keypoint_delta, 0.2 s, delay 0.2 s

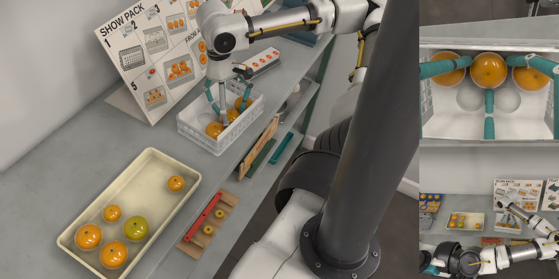R 64 745 724, 17 98 -7, -91 13 -39, 58, tips 0 -35 199, 31 18 199, -31 18 199. Base. Camera 1628, 1 76 65, 100 -1 0

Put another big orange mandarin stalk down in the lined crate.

R488448494500502503493500495t500499501i502501501m499500500
